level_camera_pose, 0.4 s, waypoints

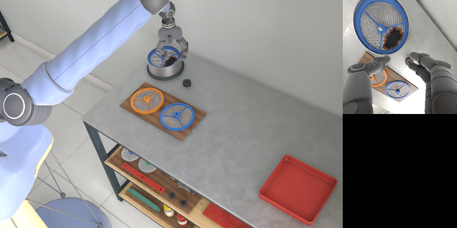R -149 1316 1502, 0 100 0, 100 0 -2, 48, tips 0 -36 176, 15 34 178, -15 34 178. Base. Camera 1458, -9 75 65, 99 12 0
R463829626500600500600500498048t500500500i500500500m500500500 B500500500

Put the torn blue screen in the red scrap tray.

R448830644500600500600500503048m500499500
